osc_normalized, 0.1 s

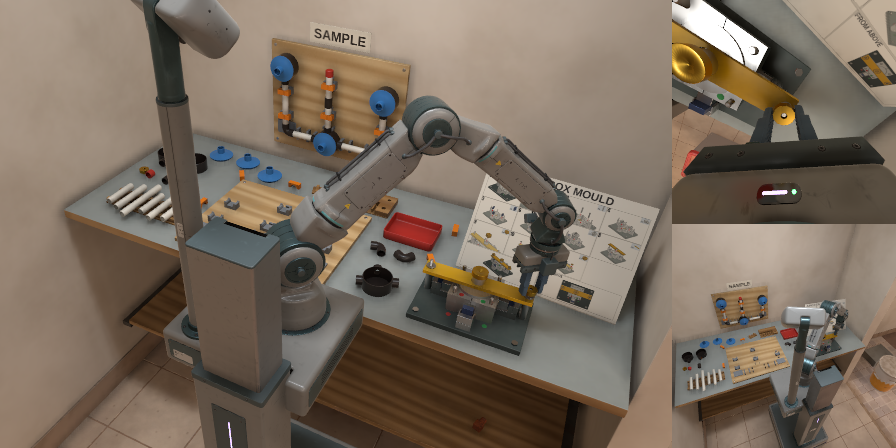R 369 -469 962, 0 0 -100, 63 -78 0, 30. Base. Camera -770 -467 1868, 74 33 -58, 43 -90 4

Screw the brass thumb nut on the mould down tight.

[0.000, 0.000, 0.000, 0.000, -0.001, -0.289, 1.00, 0.000, 0.000, 0.000]
